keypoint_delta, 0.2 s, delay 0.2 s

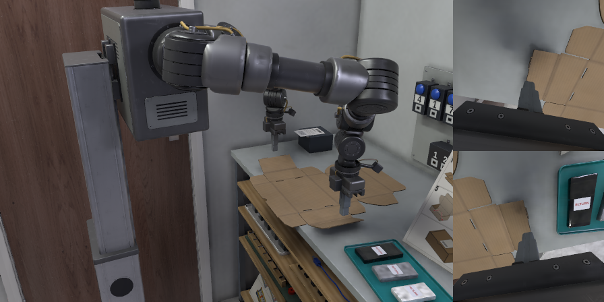R 318 631 1034, 1 100 0, 29 0 -96, 0. L 170 631 1529, 0 100 0, 29 0 -96, 0. Base. Camera 707, -1 39 92, 100 4 0

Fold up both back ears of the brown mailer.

R537498535542495512542495512 L550497492542497511542497511 B500500500
